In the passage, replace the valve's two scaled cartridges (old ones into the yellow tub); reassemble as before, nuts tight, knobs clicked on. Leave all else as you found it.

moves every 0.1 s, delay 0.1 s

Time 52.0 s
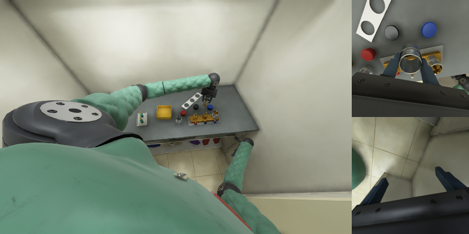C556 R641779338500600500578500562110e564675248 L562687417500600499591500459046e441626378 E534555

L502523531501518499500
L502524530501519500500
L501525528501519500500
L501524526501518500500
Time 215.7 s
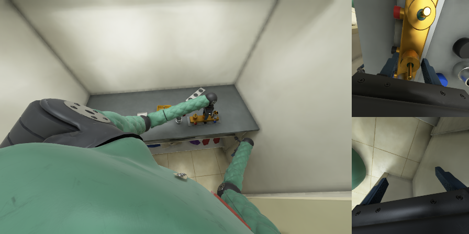C556 R641779338500600500578500562110e564675249 L560707391501600500493501600042e443661344 E534555

L501499498500500500490
L501499498500500500490
L501499498500504500490
L501499498500522500500
L501499498500541500500e496481525
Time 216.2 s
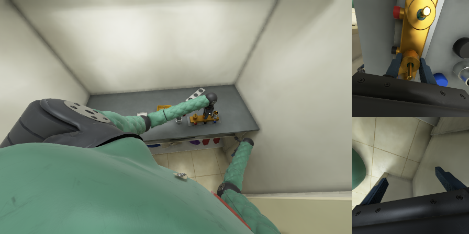C556 R641779338500600500578500562110e564675249 L560707391501600499495501600039e443661344 E534555

L501499498501551500500
L500499498501552500500
L501499498501552500500
L501499498501552500500e499477526
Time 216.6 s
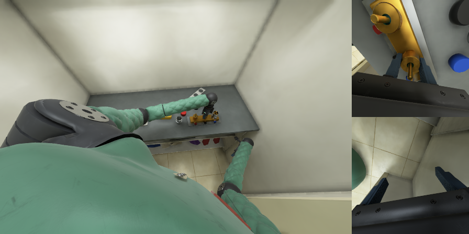C556 R641779338500600500578500562110e565675249 L560707391500600499566500575039e439651357 E534555

L501499498501552500500
L500499498500552500500
L500499498500552500500
L500499498500552500500e503478520
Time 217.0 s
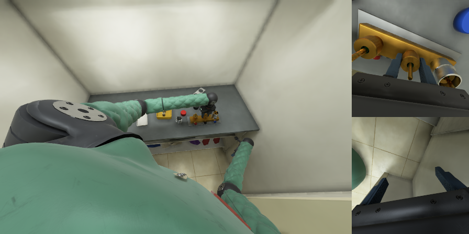C556 R641779338500600500578500562110e565675248 L560707391500600499600500508039e437641366 E534555

L500499498500552500500
L500499498500552500500
L500499498500551500500
L500499498500553500500e506481516
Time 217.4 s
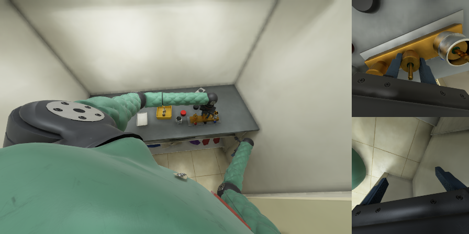C556 R641779338500600500578500562110e565675248 L560707391499600500577500436039e437633373 E534555

L500499498500552500500
L500499498500552500500
L500499498500553500500
L500499498500553500500e508482512
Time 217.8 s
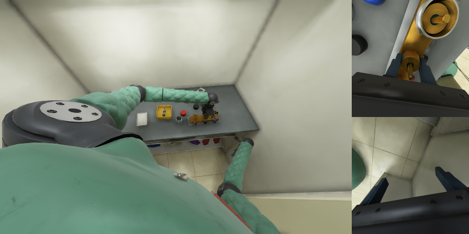C556 R641779338500600500578500562110e564675248 L560707391499600500511500401039e438625379 E534555

L500499498500552500500
L500498499500494500500
L500498499
hold
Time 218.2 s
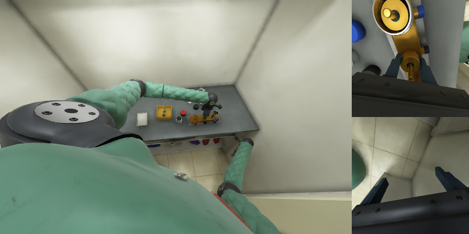C556 R641779338500600500578500562110e564675248 L560707390500600500481500402039e438623380 E534555

hold
hold
L500498499500504500500
L500498499500511500500
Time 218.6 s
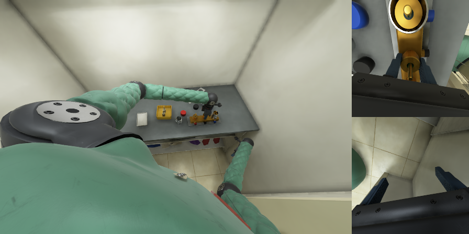C556 R641779338500600500578500562110e564675248 L560707391500600500486500401039e438623380 E534555

L500498499500517500500
L501498499501517500500
L501498499500513500500
hold
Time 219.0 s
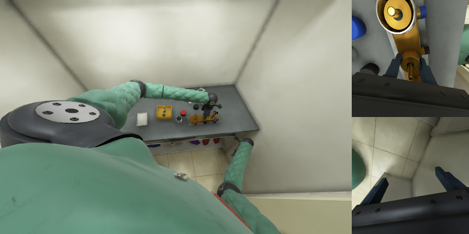C556 R641779338500600500578500562110e564675248 L560707391500600500466500406040e438622381 E534555

hold
L500498499500502500526
hold
hold
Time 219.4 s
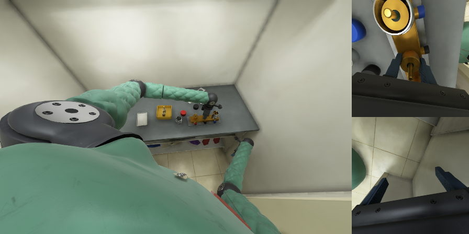C556 R641779338500600500578500562110e564675248 L560707391500600500465500407052e438622381 E534555

hold
L500496499501500500500
L500486499501493500500
L500474499500486500500
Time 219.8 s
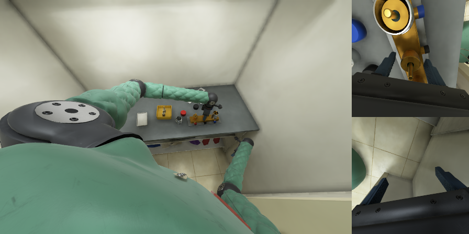C556 R641779338500600500578500562110e564675248 L560705391500600501467501405066e437621381 E534555

L500465501500483500500
L500462505500483500500
L501468516500483500500e504490507
L502476528500483500500
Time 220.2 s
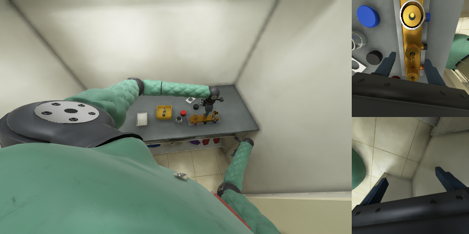C556 R641779338500600500578500562110e564675248 L560691395500600501492501400066e436617383 E534555

L502486536500483500500
L503493540500482500500
L502500542500482500500
L502504540500483500500
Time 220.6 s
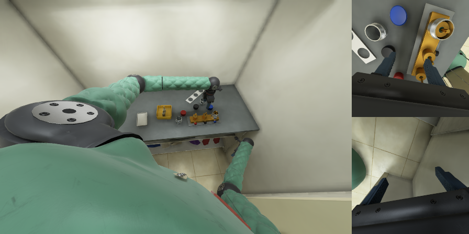C556 R641779338500600500578500562110e564675248 L561688411500600500518500402066e439616384 E534555

L502507540501483500500
L502510539501483500500
L502513537501483500500
L501516533501483500500
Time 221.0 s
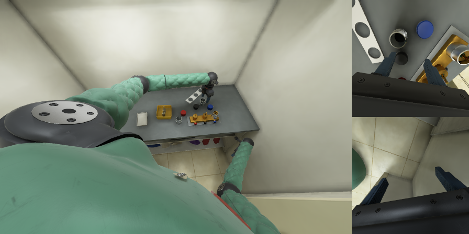C556 R641779337500600500578500562110e564675248 L562693429500600500543500410066e445617384 E534555

L501517524501483500500e523505497
L501515514501484500500
L500508505501490500500
hold
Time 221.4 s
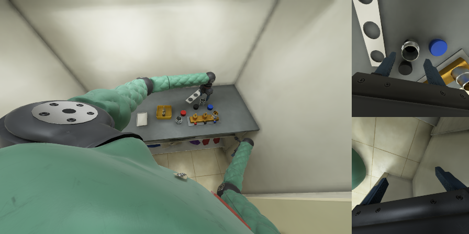C556 R641779337500600500578500562110e564675248 L562700436499600500561500421066e449619383 E534555

hold
hold
L501512498500500500500
L501525498
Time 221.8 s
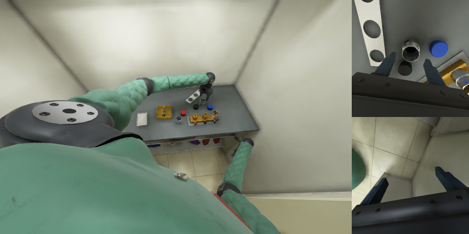C556 R641779337500600500578500562110e564675248 L562701437500600500561500421066e450620382 E534555

L500528498
L500520499
L500511498
hold
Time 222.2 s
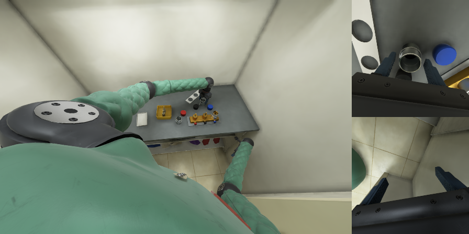C556 R641779337500600500578500562110e564675248 L562711436500600500561500421066e452623380 E534555

hold
hold
L500498499500500500460
L500498499500500500460
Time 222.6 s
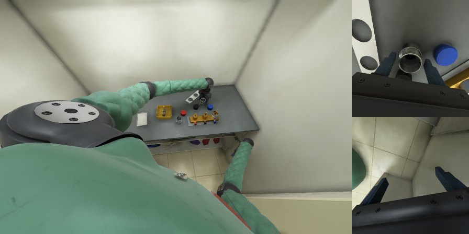C556 R641779337500600500578500562110e564675248 L562711436500600500561500421066e453624380 E534555

L500498499500500500460
L500498499500500500460
L500498499500500500490
L500498498500500500490
L500495498500499500490
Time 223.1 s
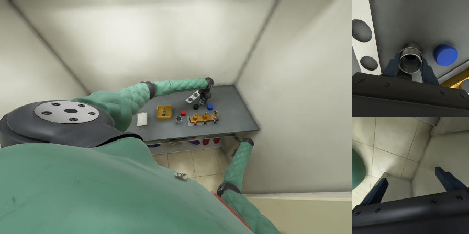C556 R641779337500600500578500562110e564675248 L562711436500600500561500421046e453624380 E534555

L500481497501493500500
L500465495501486500500e499492506
L500456484500483500500e493491506
L499455473499482500500e490494504
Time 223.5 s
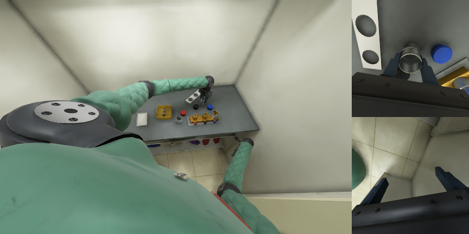C556 R641779337500600500578500562110e564676248 L562702435500600501572501430046e448621382 E534555

L499457465499482500500
L498460461500482500500
L498465457500483501500
L498468455499483501500
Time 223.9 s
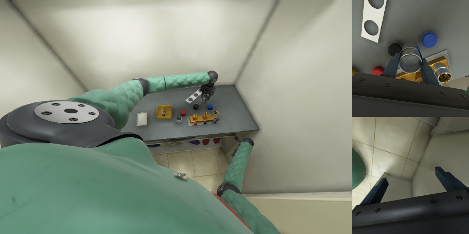C556 R641778337500600500578500562110e564676248 L561684420500600501587500451046e440620382 E534555

L499472452499483500500
L498476450500482500500
L498487451500482500500e497511492
L498500456499482500500
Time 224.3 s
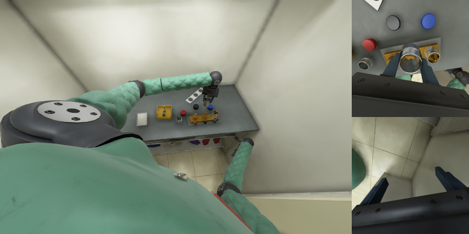C556 R641779337500600500578500562110e564675248 L561675403500600500596500472046e436623380 E534555

L499520470499482500500
L500534487500483500500
L500536496500483500500
L500528498500483500500
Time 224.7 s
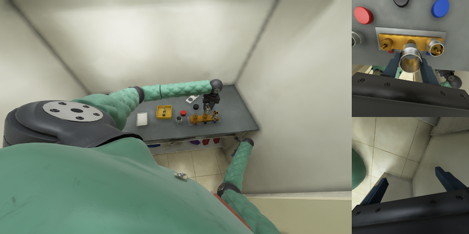C556 R641779338500600500578500562110e564675249 L560684391500600500600500501046e435632373 E534555

L500514499500489500500
L500503498
hold
hold
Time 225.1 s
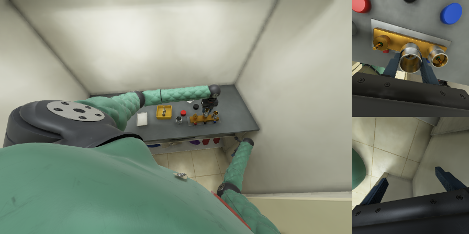C556 R641779338500600500578500562110e564675248 L560690390500600499599500514046e435635371 E534555

L501501499
L501504499
L500507498
L500508498
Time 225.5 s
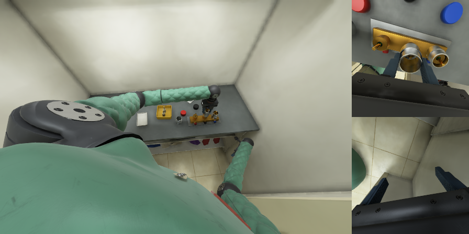C556 R641779338500600500578500562110e564675248 L560691391500600499599500514046e436635371 E534555

L500505498
hold
hold
L500500499
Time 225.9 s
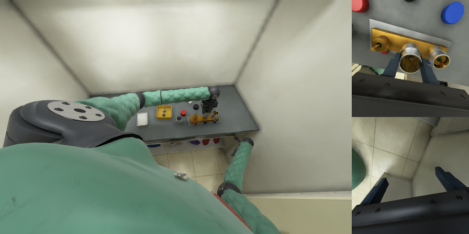C556 R641779338500600500578500562110e565675249 L560692391500600500599500514046e436636371 E534555

L501497499500500501500e506497504
L501496499
L500497498
L499501498
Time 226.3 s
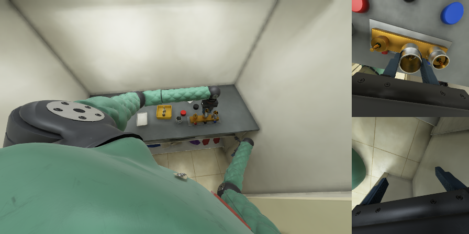C556 R641779338500600500578500562110e564675248 L560692391499600500599501514046e435635371 E534555

L500503498
L500502498
hold
hold
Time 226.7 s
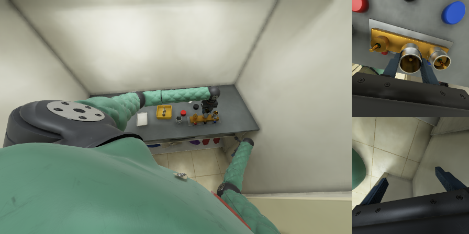C556 R641779338500600500578500562110e564675248 L560693391500600500599500514046e436635371 E534555

L501499499
L501500499
L500506498
L499513498
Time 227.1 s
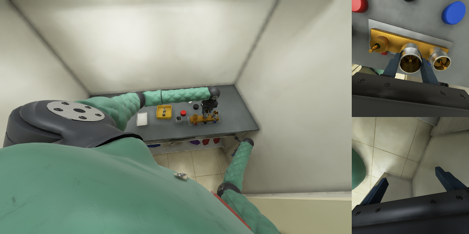C556 R641779338500600500578500562110e564675248 L560695391500600500599501514046e436636371 E534555

L500518498
L500517499
L500511499
L500505499
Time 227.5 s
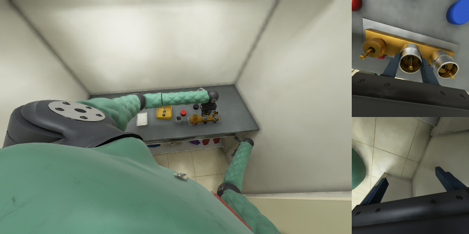C556 R641779338500600500578500562110e564675248 L560702390500600500599500514046e436638369 E534555

L500501499
hold
hold
L500499499500500500520
hold
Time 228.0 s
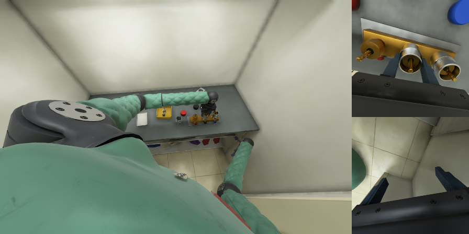C556 R641779338500600500578500562110e564675248 L560703391500600500599500514046e436638369 E534555

hold
hold
L500489498
L500474498
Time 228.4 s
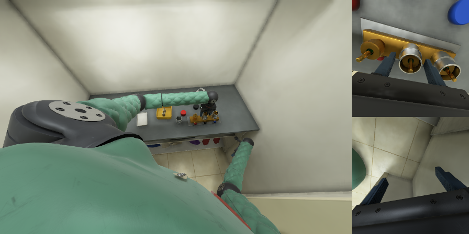C556 R641779338500600500578500562110e564675248 L560703391500600500599500514066e436638369 E534555

L494465498
L484464497e487487509
L470472496e474486506
L457485495e462488501
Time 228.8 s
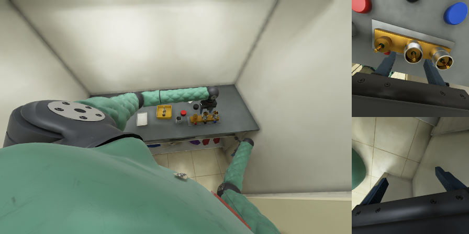C556 R641779338500600500578500562110e564675248 L557691390500600500599500514066e432634371 E534555

L449496494
L447502494
L447507493
L449510493
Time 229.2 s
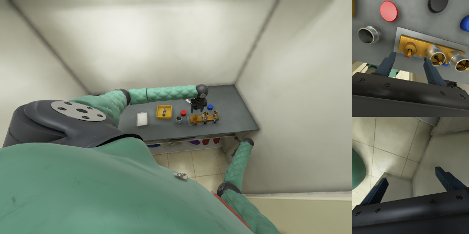C556 R641778338500600500578500562110e565675248 L534688388500600500599500514066e407628369 E534555

L449513494
L451515494
L457517494e466485491
L467517495
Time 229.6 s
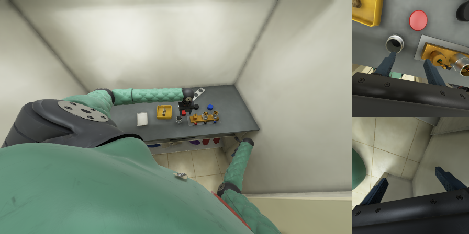C556 R642779338500600500578500562110e565675249 L513695386500600500599500514066e388621364 E534555

L481512497
L493505499
hold
hold
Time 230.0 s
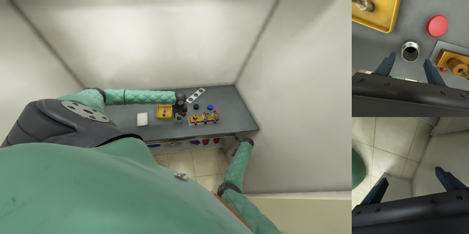C556 R642779338500600500578500562110e566675249 L506699385500600500599500514066e385620362 E534555

hold
L500512498
L500525498
L500529498
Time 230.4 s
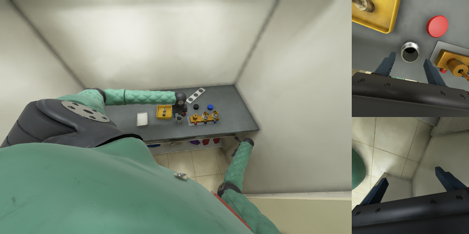C556 R642779338500600500578500562110e565675249 L506701386500600500599500514066e385620362 E534555

L501521499
L500512498
hold
hold
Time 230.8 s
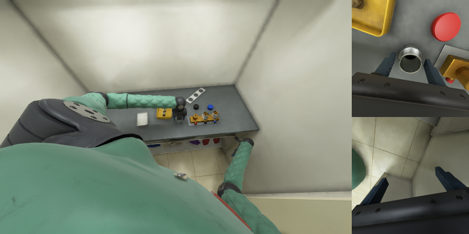C556 R642779338500600500578500562110e565675249 L506711385500600500599500514066e386625360 E534555

hold
L500499499500500500460
L501499499500500500460
L501498499500500500460
L500498499500500500460
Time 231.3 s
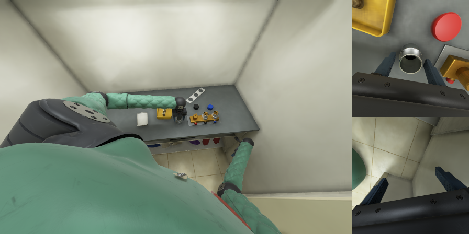C556 R642779338500600500578500562110e565675249 L506711385500600500599500514064e387625360 E534555

L500498499500500500460
L500498498500500500490
L500495498500500500490
L501481499501500500490
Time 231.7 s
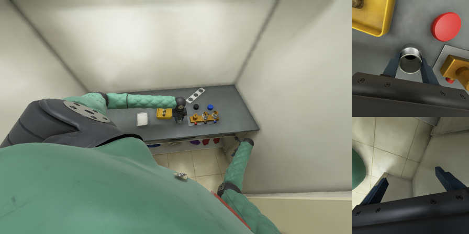C556 R642779338500600500578500562110e565675249 L506711385500600499599500514046e386625360 E534555

L505464500
L513453500500500500500
L523449501e517494516
L531451501e527498518
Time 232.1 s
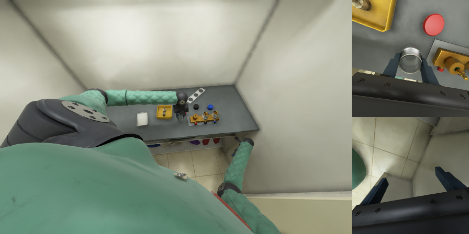C556 R642779338500600500578500562110e566675249 L511693386500600500599500514046e389621364 E534555

L536455502
L540460502
L542465503
L544476503
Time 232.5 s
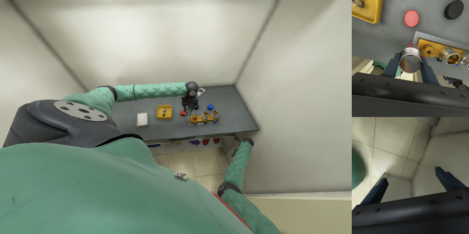C556 R642779338500600500578500562110e565675249 L527677387500600500599500514046e403623370 E534555

L540491502
L527515500
L512533499
L503537499e507511494
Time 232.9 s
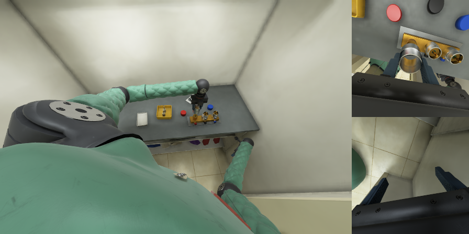C556 R641779338500600500578500562110e564675248 L539682388499600499599501514046e414629371 E534555

L500528499
L500514499
L500504498
hold
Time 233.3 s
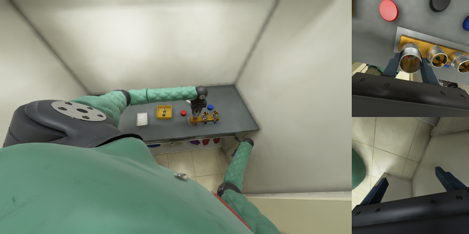C556 R641779338500600500578500562110e565675248 L539690388500600500599500514046e415630370 E534555

hold
L500501498
L500504498
L500507498
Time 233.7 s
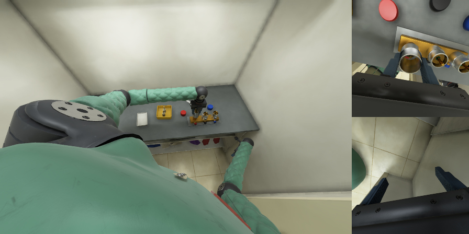C556 R641779338500600500578500562110e565675248 L539691388500600500599500514046e415631370 E534555

L500508498
L500504499
hold
hold
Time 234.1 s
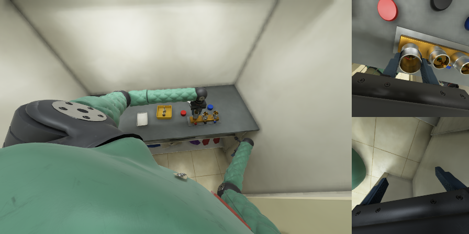C556 R642779338500600500578500562110e565675249 L540693388500600500599500514046e415631369 E534555

hold
L501500499
L501497500
hold
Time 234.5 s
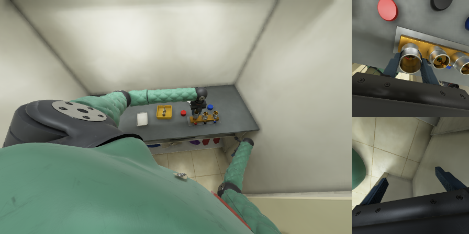C556 R642779338500600500578500562110e565675249 L540692388500600500599500514046e415631369 E534555

hold
L500501498
L500504498
hold
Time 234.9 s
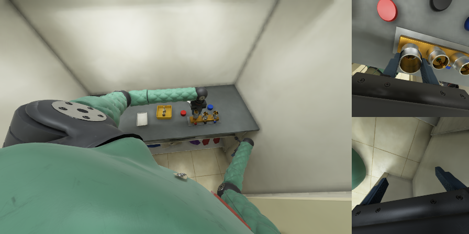C556 R641779338500600500578500562110e565675249 L540692388500600500599500514046e415631369 E534555

hold
hold
L499500498
L499497497
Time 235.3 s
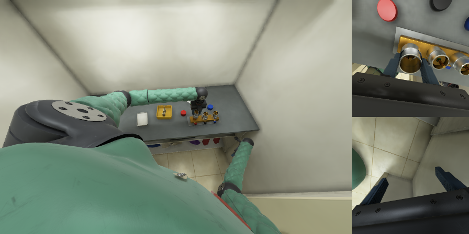C556 R642779338500600500578500562110e565675249 L540692389500600499599501514046e416632370 E534555

L499496497
L500497498
L500501498
L500504498
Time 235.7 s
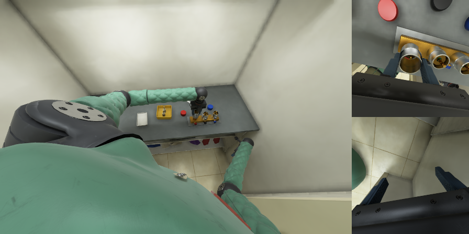C556 R641779338500600500578500562110e565675248 L539692388500600500599500514046e415631369 E534555

L500503499
hold
hold
L500503499
L499503498
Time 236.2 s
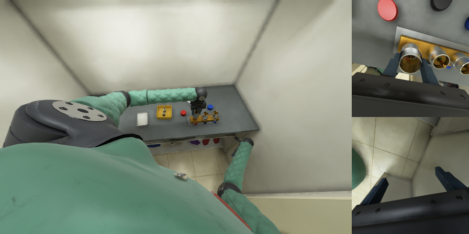C556 R642779338500600500578500562110e565675249 L539693388500600500599500514046e415632369 E534555

hold
L499503497
L500503497
L501503497
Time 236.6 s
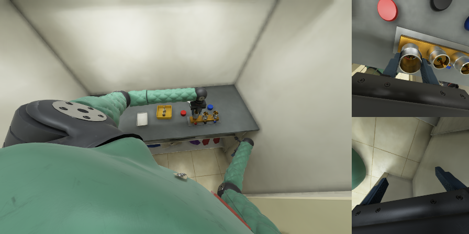C556 R642779338500600500578500562110e565675249 L539693388501600501599499514046e414632369 E534555

hold
L501503498
L501503499
hold
